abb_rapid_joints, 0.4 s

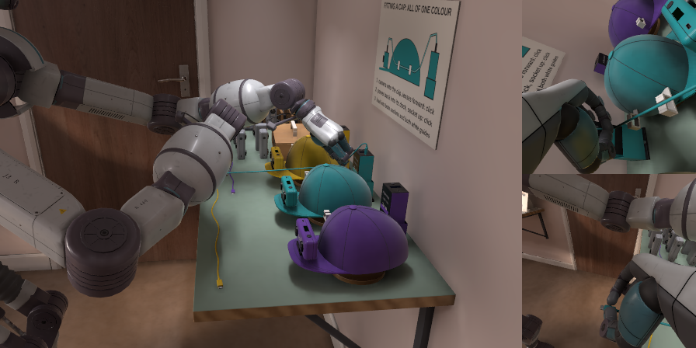R joints 91 29 -63 104 106 -81 -14, 550 71 97, -48 0 -88, -2 100 1, 0, tips 25 44 133, 27 70 136, 9 56 79. L joints 93 25 -49 72 59 -52 -44, 1014 90 114, 55 10 -83, -38 91 -15, 0, tips 23 -51 133, 30 -64 135, 9 -55 80. Torso joints 402. Base. Camera 669 -1065 573, 9 92 -39, 100 -9 0
T_ROB_R: MoveAbsJ [90.9,29.0,-62.6,103.5,105.6,-80.8,-13.9], vmax, fine, tool0;
T_ROB_R: g_MoveTo 0.0;
T_ROB_R: Set_thumb [24.8,44.1,133.2];
T_ROB_R: Set_index [27.2,70.4,136.0];
T_ROB_R: Set_middle [8.9,55.6,78.7];
T_ROB_L: MoveAbsJ [93.2,25.2,-49.5,71.9,59.0,-51.6,-43.9], vmax, fine, tool0;
T_ROB_L: g_MoveTo 0.0;
T_ROB_L: Set_thumb [23.4,-51.1,133.5];
T_ROB_L: Set_index [30.1,-63.8,135.1];
T_ROB_L: Set_middle [8.8,-54.6,80.2];
Set_torso [402.3];
Set_base [0.0,0.0,0.0];

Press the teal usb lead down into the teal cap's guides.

T_ROB_R: MoveAbsJ [90.5,29.0,-62.7,102.6,105.2,-80.6,-14.5], vmax, fine, tool0;
T_ROB_R: g_MoveTo 0.3;
T_ROB_R: Set_thumb [26.3,50.0,130.5];
T_ROB_R: Set_index [28.0,65.2,133.3];
T_ROB_R: Set_middle [8.8,55.7,78.9];
T_ROB_L: MoveAbsJ [93.0,24.6,-49.6,71.2,58.9,-51.3,-44.1], vmax, fine, tool0;
T_ROB_L: Set_thumb [25.7,-62.2,127.4];
T_ROB_L: Set_index [29.9,-53.5,129.0];
T_ROB_L: Set_middle [8.9,-55.6,78.2];
